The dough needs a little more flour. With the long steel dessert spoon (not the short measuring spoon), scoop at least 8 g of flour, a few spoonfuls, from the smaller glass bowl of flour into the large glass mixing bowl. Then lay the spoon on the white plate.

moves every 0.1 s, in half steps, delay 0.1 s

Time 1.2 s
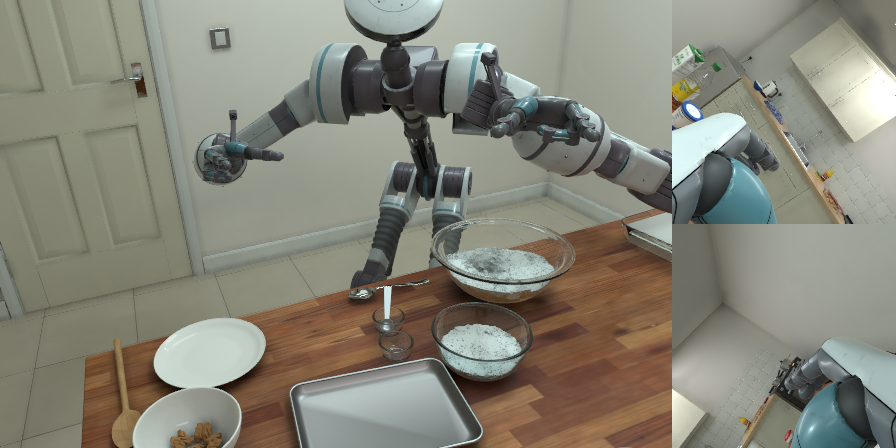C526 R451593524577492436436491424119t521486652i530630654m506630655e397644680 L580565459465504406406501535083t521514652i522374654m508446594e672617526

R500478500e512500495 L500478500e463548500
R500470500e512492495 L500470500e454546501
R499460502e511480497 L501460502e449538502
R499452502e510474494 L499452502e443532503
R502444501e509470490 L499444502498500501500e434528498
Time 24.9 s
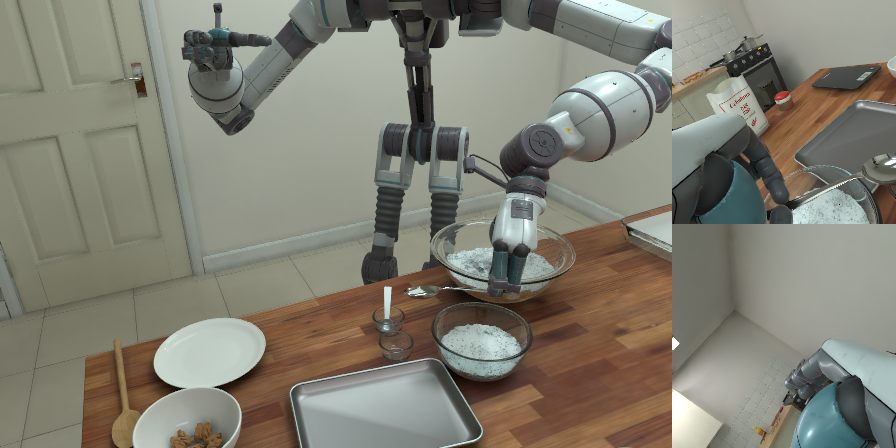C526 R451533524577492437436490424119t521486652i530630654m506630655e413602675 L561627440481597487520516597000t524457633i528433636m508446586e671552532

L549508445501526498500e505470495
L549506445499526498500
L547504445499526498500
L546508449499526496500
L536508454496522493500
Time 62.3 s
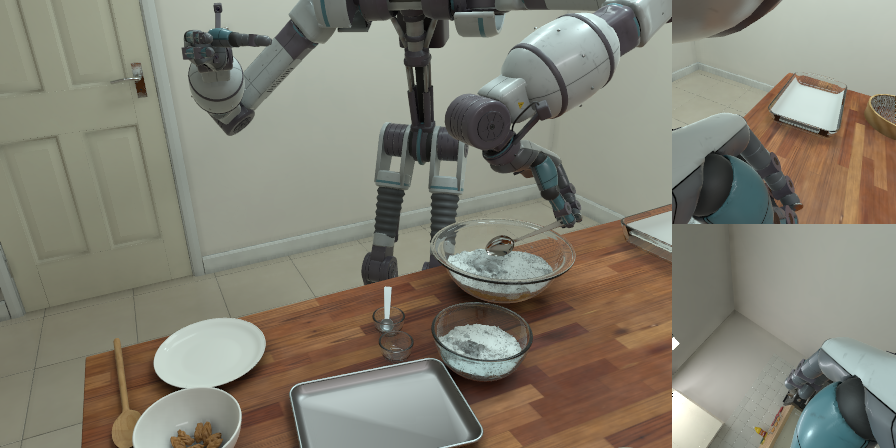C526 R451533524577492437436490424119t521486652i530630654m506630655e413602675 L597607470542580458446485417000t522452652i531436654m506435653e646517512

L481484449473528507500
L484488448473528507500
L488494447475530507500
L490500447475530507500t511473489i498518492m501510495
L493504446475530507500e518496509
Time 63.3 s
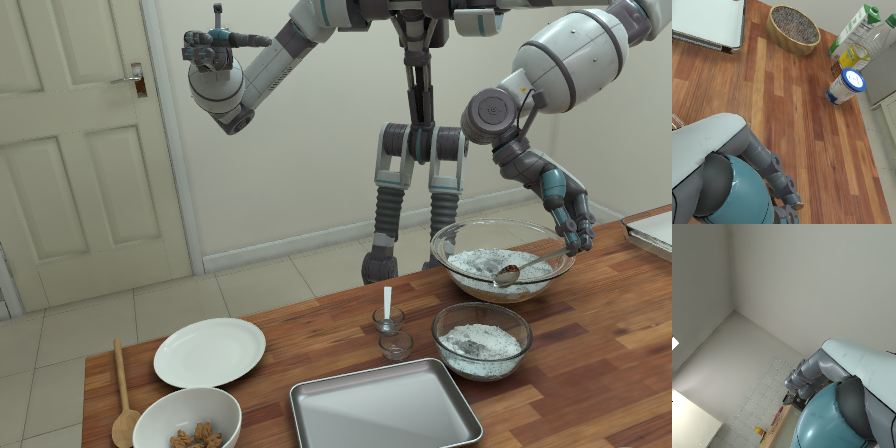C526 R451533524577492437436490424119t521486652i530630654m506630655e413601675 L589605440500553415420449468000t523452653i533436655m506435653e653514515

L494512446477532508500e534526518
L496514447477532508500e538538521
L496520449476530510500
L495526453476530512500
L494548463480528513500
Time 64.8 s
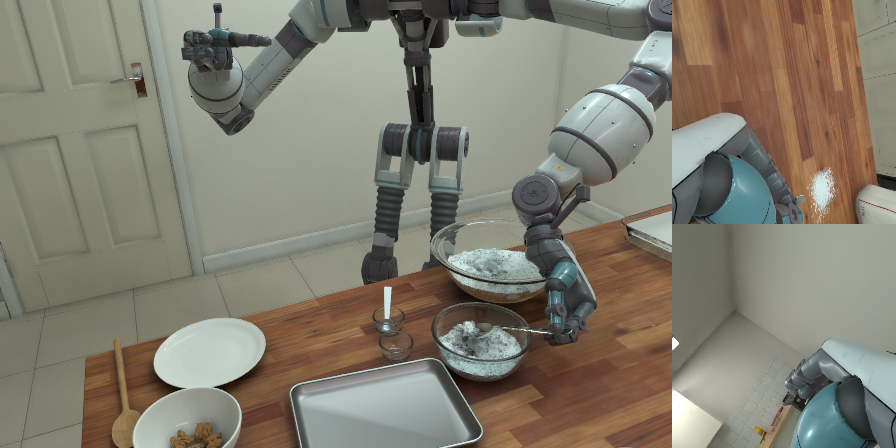C526 R451533524577492437436490424119t521486652i530630654m506630655e413601675 L579635424449519416443420517000t528451652i526435655m507440650e662535521

L507512498520504533500
L510506494522504533500t502475489i502521491m500504498
L510500494522502533500
L509494496517498534500t500475489
L509488498515494534500
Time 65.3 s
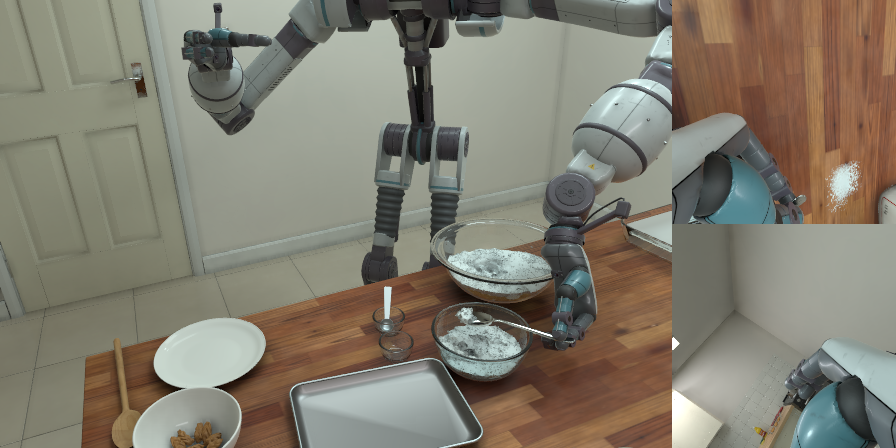C526 R451533524577492437436490424119t521486652i530630654m506630655e413601675 L580637423443517420469405502000t528451652i529434655m506438651e668534525

L510482503515490534500
L508476502515486534500
L503478505515486534500t499475490i500522490
L500478506514486531500
L498480508513488529500t498475490
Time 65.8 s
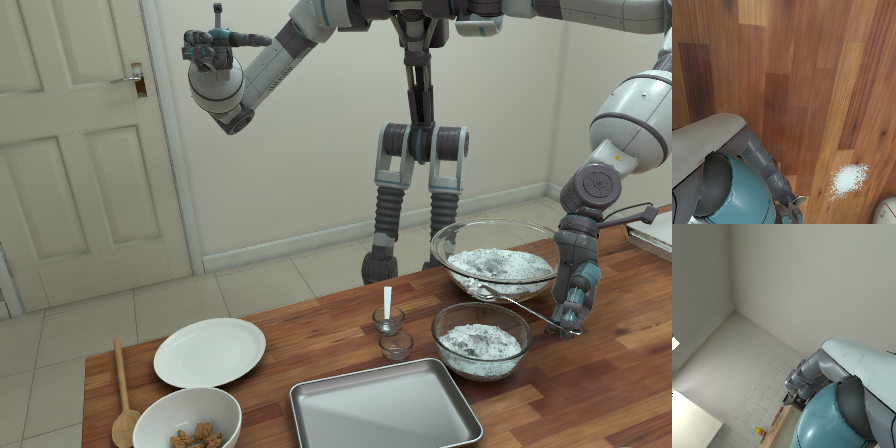C526 R451533524577492437436490424119t521486652i530630654m506630655e413601675 L582631424448511416499401488000t527451652i528434655m506438651e673533529

L498482506509490526500
L499488504507492519500
L497492503506496510500t497475489m500505498
L498496501
L500500500499500502500
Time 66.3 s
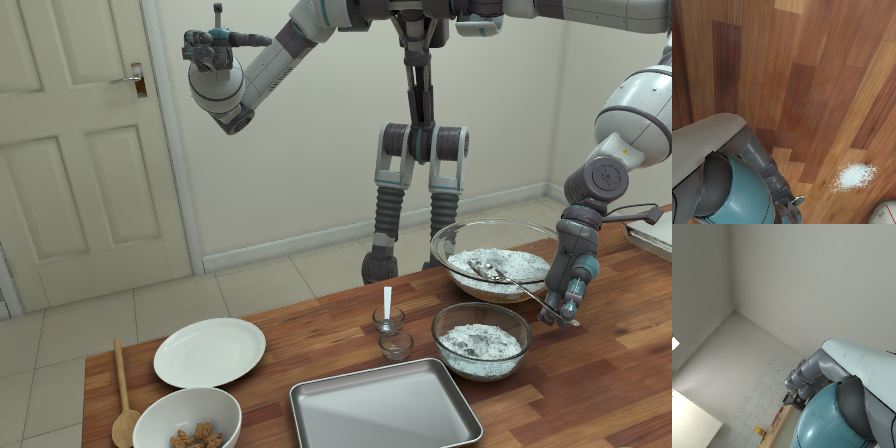C526 R452533524577492437436490424119t521486652i530630654m506630655e413601675 L581628425452509413517403481000t526451652i527434655m506438652e677533532

hold
Lt496475489i502523489
hold
hold
hold
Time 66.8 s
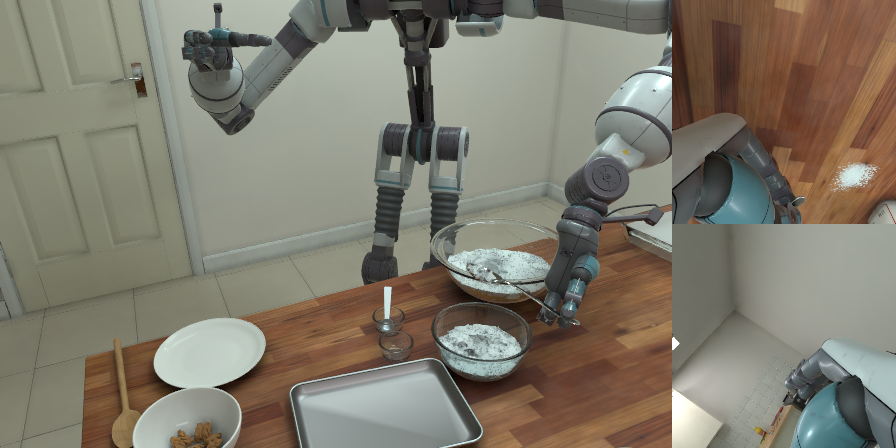C526 R451533524577492437436490424119t521486652i530630654m506630655e413601675 L581628425452508412517403481000t526451652i528434655m505438652e677534532

Lt495475489i500522490m501505497
hold
Lt494475489
Li495518492m501509496
Li494514493m502512494
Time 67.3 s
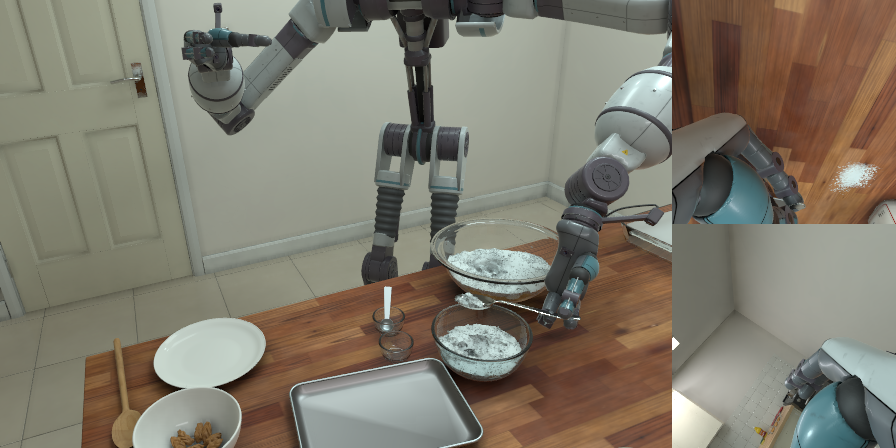C526 R451533524577492437436490424119t521486652i530630654m506630655e413601675 L581628425452508412517403482000t521452652i535438654m505433654e677534532

hold
Lt502475489i496515493
Li499517492
hold
Lt505475490m500513493
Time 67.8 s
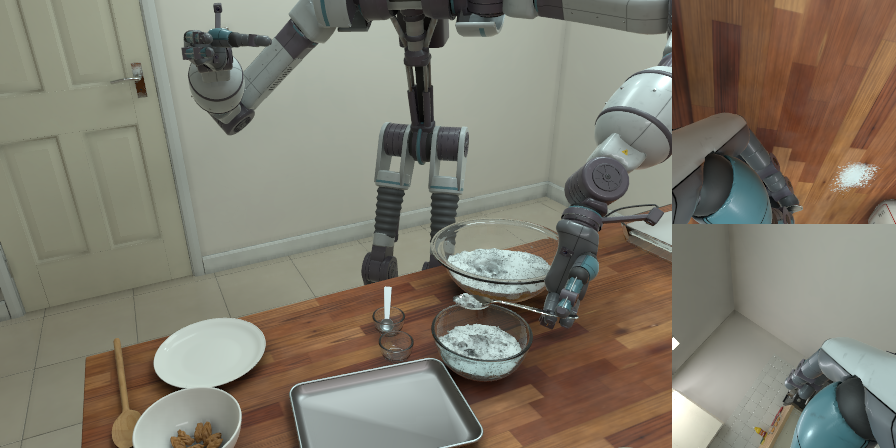C526 R451533524577492437436490424119t521486652i530630654m506630655e413601675 L581628425452508412517403482000t518451652i529437654m507433654e677534532

hold
hold
Lt507475490
hold
hold
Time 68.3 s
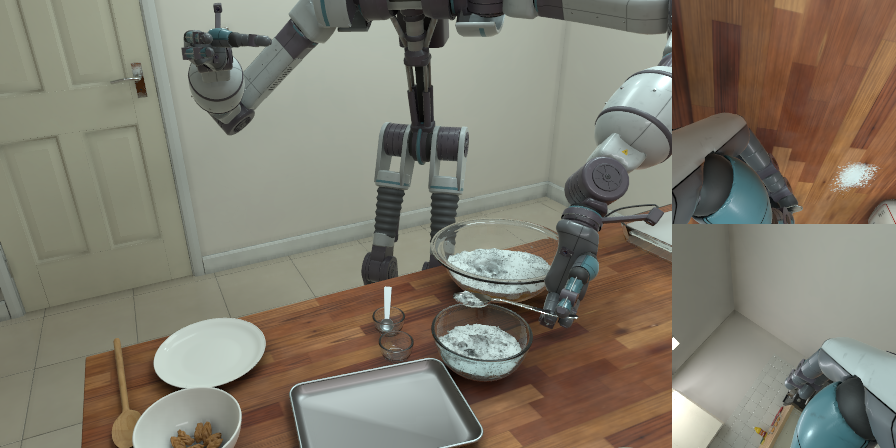C526 R451533524577492437436490424119t521486652i530630654m506630655e413601675 L581628425452508412517403482000t518451652i528437654m507433654e677534532

hold
hold
hold
L503496505t508475489
L506494514502500501500
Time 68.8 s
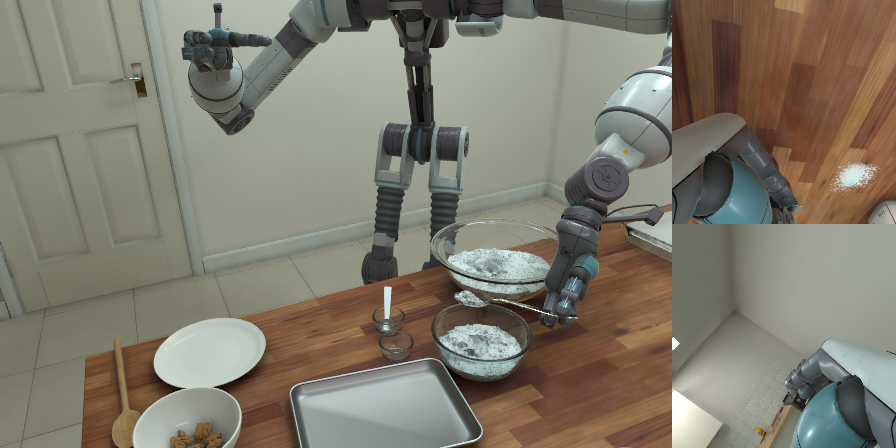C526 R451533524577492437436490424119t521486652i530630654m506630655e413601675 L581628425452508412517403482000t518451652i528437654m507433654e677534532

L515488527502500499500
L521482541502500499500
L530476556505500497500
L537476569505500495500t509474490
L541474576505500495500
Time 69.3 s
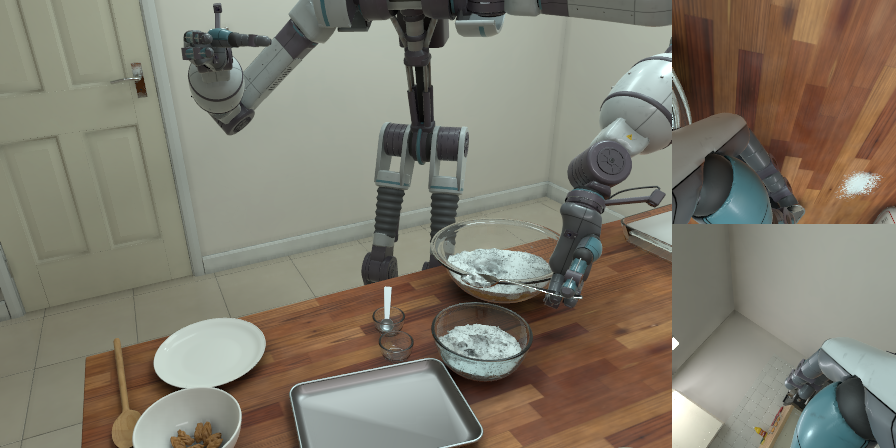C526 R451533524577492437436490424119t521486652i530630654m506630655e413601675 L587624435453512413515404479000t518452652i528437654m507433654e683530538

L540480584506500493500
L541482589507500490500
L540484593508500488500
L540486594508500486500
L538488592511500484500
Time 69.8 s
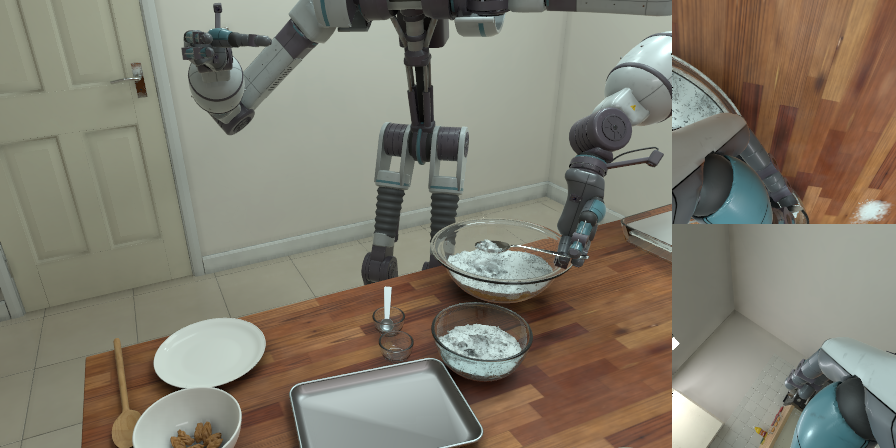C526 R451533524577492437436490424119t521486652i530630654m506630655e413601675 L598619458455521413507404473000t519452652i528437654m507433654e697526555

L532486576516496480500
L524484555520494474500t510474489m500513493
L511484534523494471500
L504486522525494470500
L501484513527494472500
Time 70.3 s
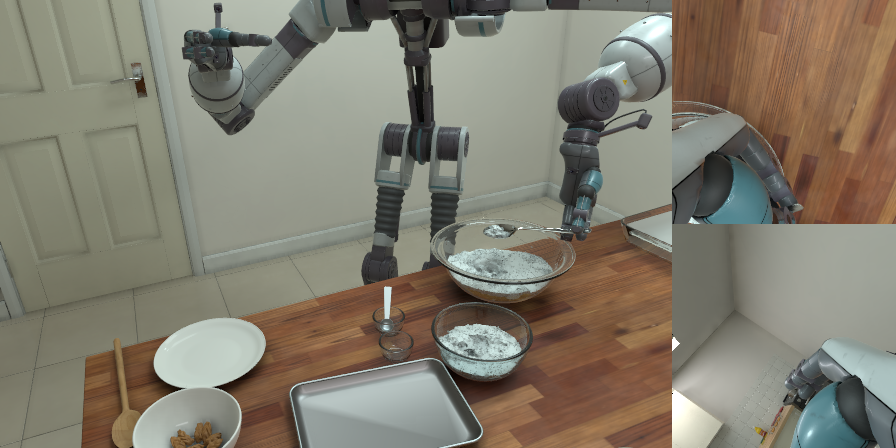C526 R452533524577492437436490424119t521486652i530630654m506630655e413601675 L605616475464543417488410458000t519452652i528437654m506434653e703524565

L499486510527492472500
L496484507525492472500
L494484507525492470500e455484431
L493484504525492470500t511473489m501511493e448480427
L492484500525492470500
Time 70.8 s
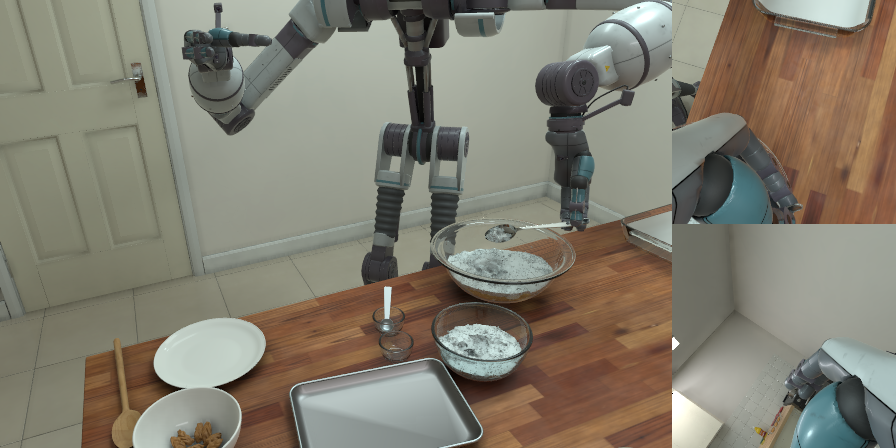C526 R452533524577492437436490424119t521486652i530630654m506630655e413601675 L606613478483568428470427438000t519452652i528437654m506434653e696523552

L490486499525492470500
L488486499525492470500
L486486498525492472500
L484488498525492472500
L484490498525492470500
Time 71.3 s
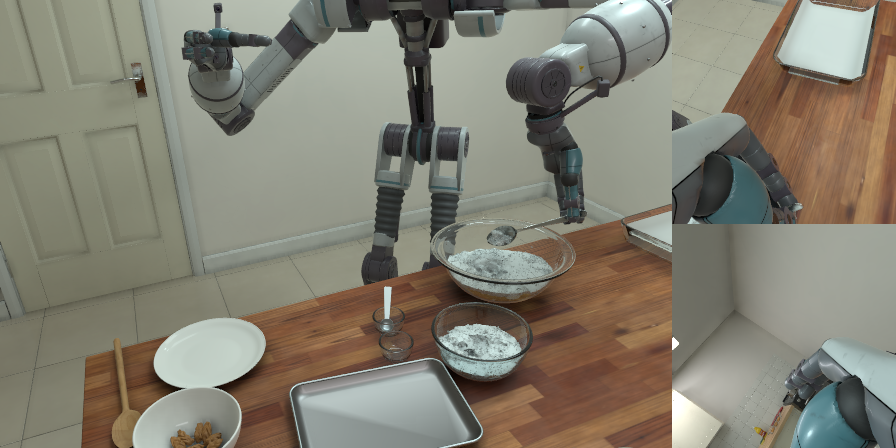C526 R451533524577492437436490424119t521486652i530630654m506630655e413602675 L604610479506583445459452423000t519452652i528437654m507434653e681519535

L483492495525492470500
L481492493525492470500e416488439
L481494493525492470500t512473489m500512494e413490442
L480494490523492471500
L481498493522492475500
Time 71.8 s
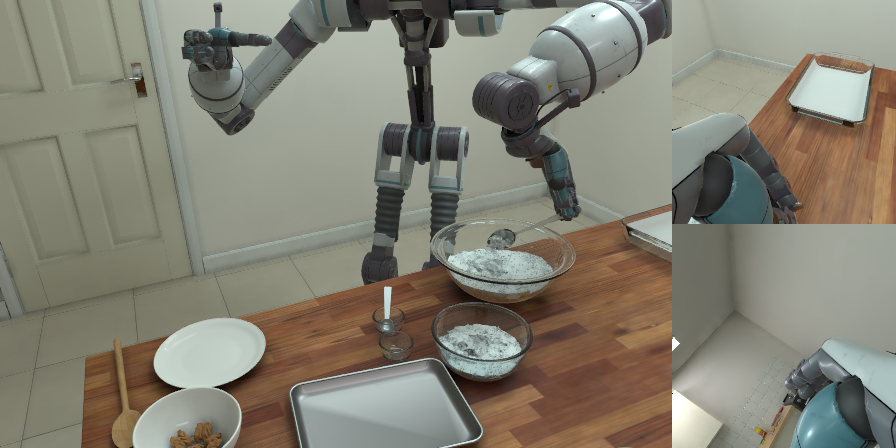C526 R451533524577492437436490424119t521486652i530630654m506630655e413601675 L601609479532588466456482412000t520452652i528436654m506435653e661516520

L485498494516494480500
L489500495510498486500
L494500498506500493500
Lm500510494
hold
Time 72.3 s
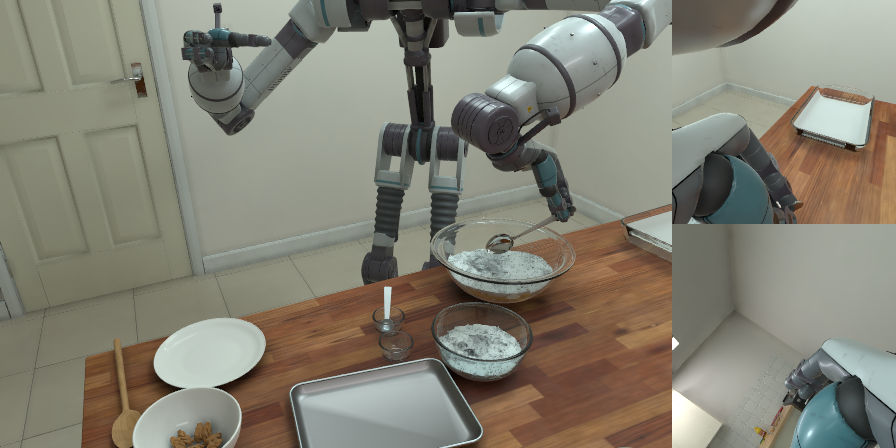C526 R451533524577492437436490424119t521486652i530630654m506630655e413601675 L599608479544587477457498410000t520452652i528436654m506436653e648517512

Lm501509495
Lm502507496
L501498498
L498496493496502501500m500509495
L493492488491508502500
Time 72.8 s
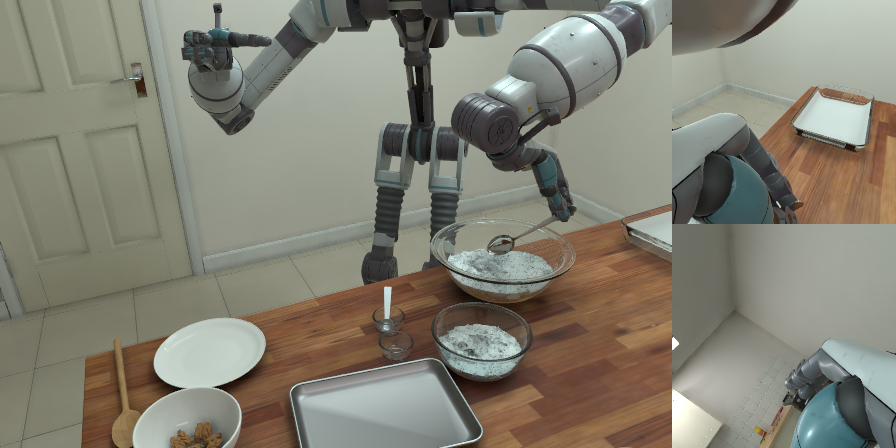C526 R451533524577492437436490424119t521486652i530630654m506630655e413601675 L599608478544587476457497410000t521452652i528436654m506436653e648517512

L488484478485514502500
L483476466478520504500m501507496
L480474459474524505500e501476502
L480478459472526502500e501476502
L481484457472528504500e505482504
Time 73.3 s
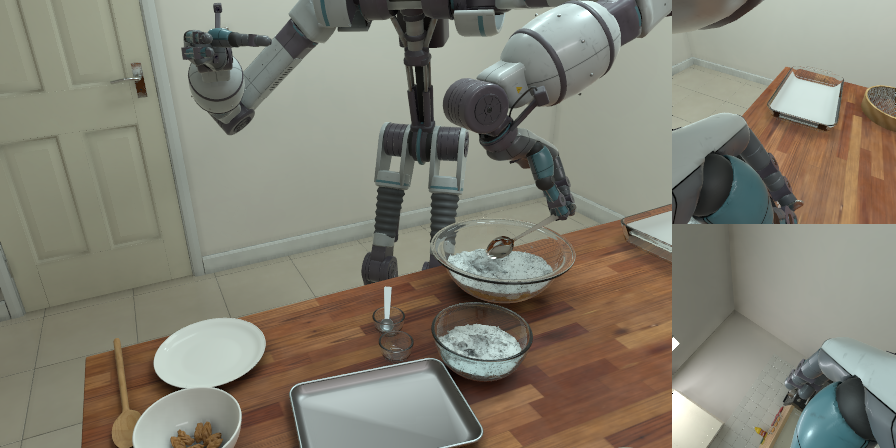C526 R451533524577492437436490424119t521486652i530630654m506630655e413601675 L595603469536582455444481420000t521452652i528436654m505436652e648514513

L483490456474528505500
L488496453475528507500
L490498449475528507500
L491504450475528507500
L491506450475530507500
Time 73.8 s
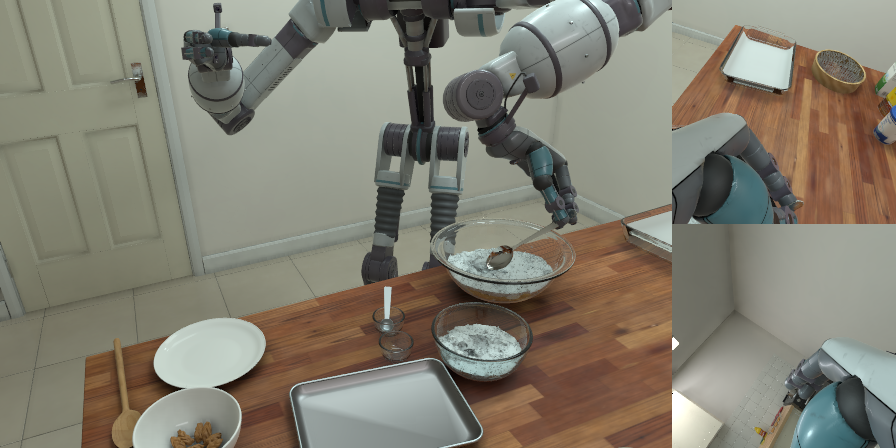C526 R451533524577492437436490424119t521486652i530630654m506630655e413601675 L590601456518570431428462442000t521452652i528436654m505436652e650511514

L493510450475530507500
L496512449475530507500
L494514448477530508500e523506513
L494514448477530508500e523506513
L494512448474530509500
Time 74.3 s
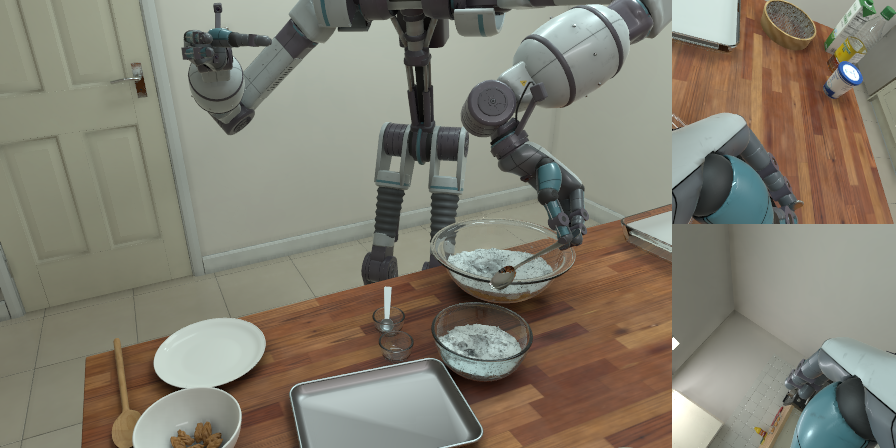C526 R451533524577492437436490424119t521486652i530630654m506630655e413601675 L587603441494554416420448472000t521452652i528436654m505436652e656513517

L495514451476530510500e532530518
L493514450477530508500e536540521
L495520451477530508500
L495530451476530512500
L496546457478530512500
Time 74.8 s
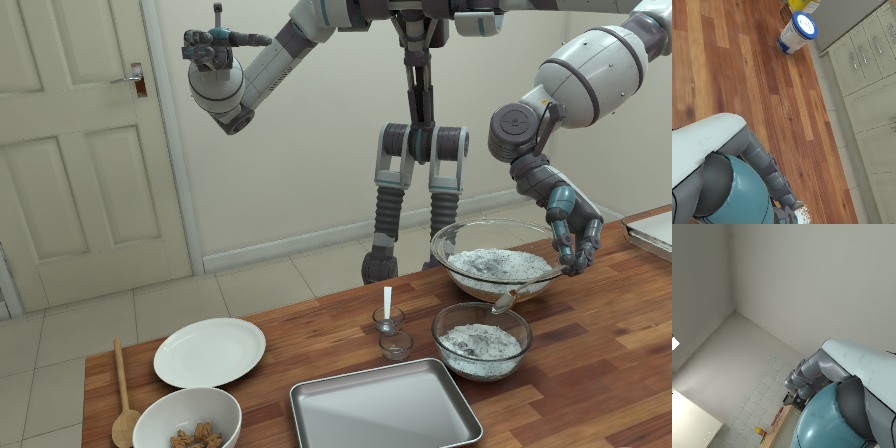C526 R452533524577492437436490424119t521486652i530630654m506630655e413601675 L583606428469534411421439505000t521452652i528436654m505436652e662520520

L497568474484524512500
L496580491492518512500
L493578502498512514500
L491568508501508513500
L488558511503506511500
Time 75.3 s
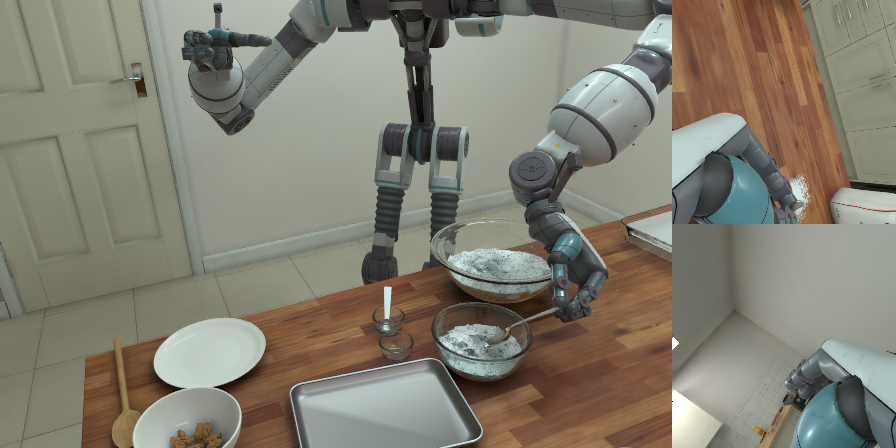C526 R452533524577492437436490424119t521486652i530630654m506630655e413601675 L580622423451521415430432523000t521452652i528436654m505436652e664529522

L486550513505504512500
L484540512510504517500e496510499
L487534511512504522500
L493526504518504526500
L499522502521504529500
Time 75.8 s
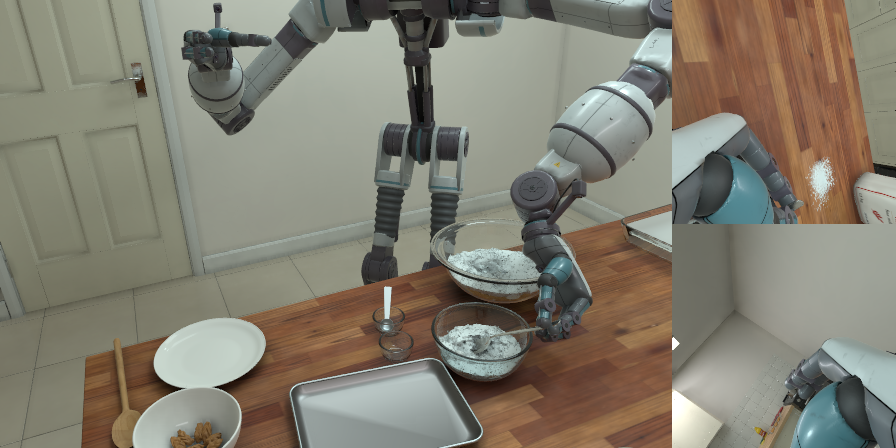C526 R451533524577492437436490424119t521486652i530630654m506630655e413601675 L576633426445518418443421521000t521452652i528436654m505436652e662534521

L504510495522504531500
L508506494522504531500
L510500493522502531500
L511496497520500531500t509473489
L514490502518494530500
